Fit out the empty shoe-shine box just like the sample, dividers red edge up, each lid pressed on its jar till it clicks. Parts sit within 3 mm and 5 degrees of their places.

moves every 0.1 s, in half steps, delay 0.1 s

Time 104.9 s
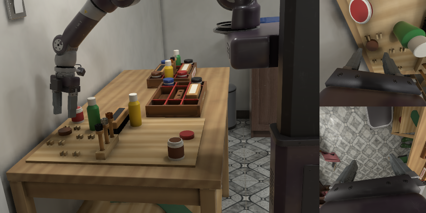C520 R644535565500600501400500510094e645435510 L410605538485598486583504444060e475510531

hold
hold
hold
hold
hold
hold
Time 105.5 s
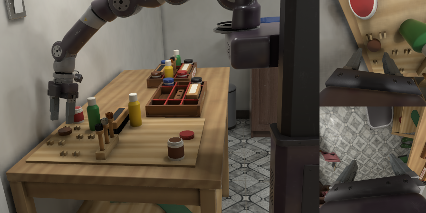C520 R644536565500600501400500510094e645435511 L408608536484597484584505446060e475515531

L504498501
hold
hold
hold
L505522504
L506544508502500501500
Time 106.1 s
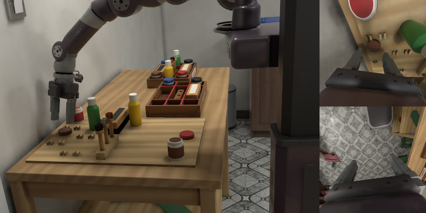C520 R644535565500600501400500510094e645435511 L409608537483597484584505446060e475514531

L506548505
L503532503
L503516500
L503504500
hold
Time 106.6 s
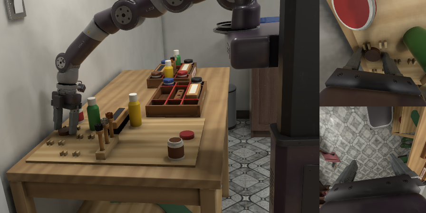C520 R644535565500600501400500510094e645435511 L409618538483597484584506446060e475524531

L503498500500500500460
L501498498500500500460
L504498498500500500460
L503498500502500501490
L503498500500500500490
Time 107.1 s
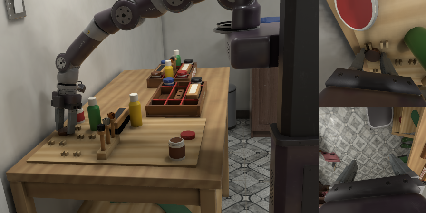C520 R644535565500600501400500510094e645435511 L409618538483597485584506446045e475524531

L501498498500500500490
hold
hold
hold
hold
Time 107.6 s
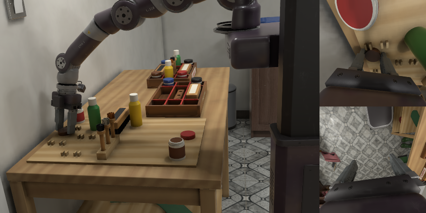C520 R644535565500600501400500510094e645435511 L409618538483597485584506446045e475524531

hold
hold
L510468495
L523440488503500500500
L546424474508500499500
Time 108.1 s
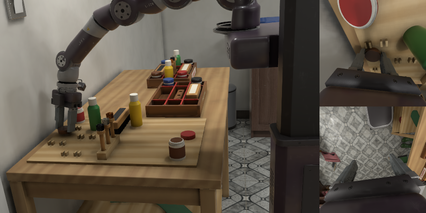C520 R644535565500600501400500510094e645435511 L410614537482597485584507446045e475521531

L570430462513500498500
L584434454515502497500
L587440451515502497500
L588442449515500497500
L590444448513500498500
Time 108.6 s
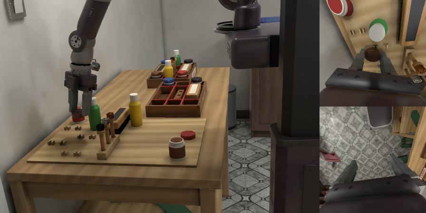C520 R644536565500600501400500510094e645435511 L429597526482598497583514447045e479488523

L591446446506500500500
L592452445502500501500
L596470443497500503500
L599488440
L600504439496498499500
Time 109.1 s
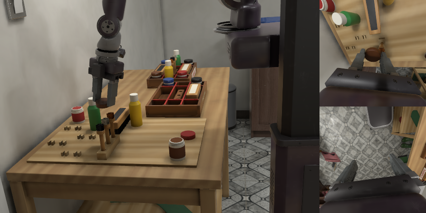C520 R644535565500600501400500510094e645435511 L452587511479598501583518447045e491468511

L599516437496498499500
L600522436494500498500
L601524434493500496500
L601524434488498495500
L600524436484496494500
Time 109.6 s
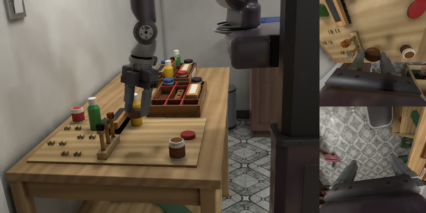C520 R644535565500600501400500510094e645435511 L478592495480598496584514447045e497466500

L599524437482496493500
L594522443482498490500
L576518455485498490500
L554512468488498492500
L530506484
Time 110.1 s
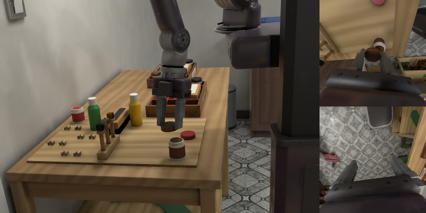C520 R644535565500600501400500510094e645435511 L498597481486598484585503448045e500472487

hold
L503500500
hold
hold
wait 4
L504518495
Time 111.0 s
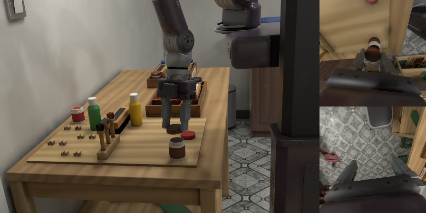C520 R644535565500600501400500510094e645435511 L502598478488597481586500448045e500474485

L507538492
L504538495
L501526498
L502518501
L503518503
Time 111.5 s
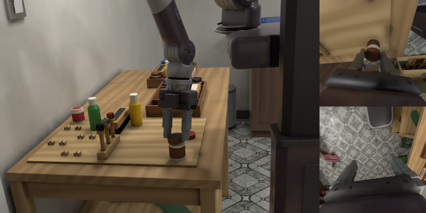C520 R644535565500600501400500510094e645435511 L502605477488597481586500448045e497481482

L503520503
L500510500
hold
hold
L499482507501504498500
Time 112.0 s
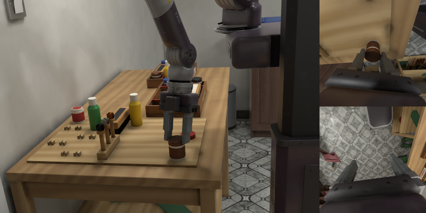C520 R644536565500600501400500510094e645435511 L502607477487597480586501448045e497483482

L497460516503508500500
L494454532503518500500
L494464550504528501500
L492476562505534504500
L491486566505534504500
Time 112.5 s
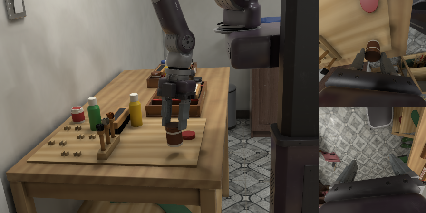C520 R644535565500600501400500510094e645435510 L501599485485598484576502436045e498475488

L489490567506536502500
L491492566506538502500
L491492566507538504500
L491492566507536504500
L492492567506536502500
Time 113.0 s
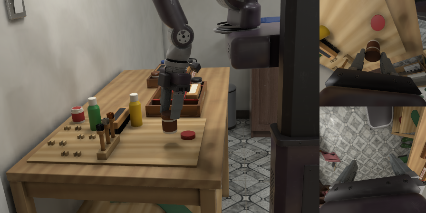C520 R644535565500600501400500510094e645435510 L499597501479598494554506416045e497473503

L491492569504538501500
L491492569503538500500
L491492569502538501500
L492492567502538501500
L492492567502538501500
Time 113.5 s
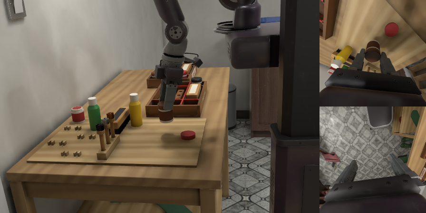C520 R644535565500600501400500510094e645435510 L496595519478598503523508403045e498471519

L491492566500538500500
L491492566499538502500
L492492567499536502500
L492492567499536502500
L491492569499538502500
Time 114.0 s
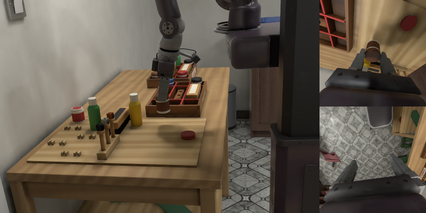C520 R644535565500600501400500510094e645435510 L494593539479597509486506401045e503468534

L491490566499538502500
L491492566499538502500
L491492566499538502500
L491494566499538502500
L491496566497536503500
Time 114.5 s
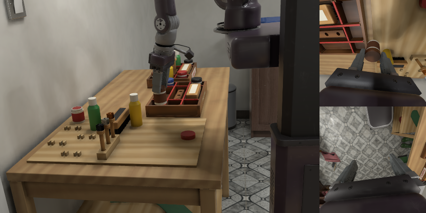C520 R644535565500600501400500510094e645435510 L492592557482598513454504412045e507467544

L491500566499536504500
L493506560497532503500
L494512547499526502500
L497514531499518502500
L500508516502510501500
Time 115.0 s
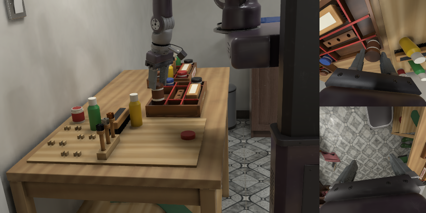C520 R644536565500600501400500510094e645435510 L490594572484598515431500428045e510470552

hold
hold
hold
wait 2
L500498497
hold
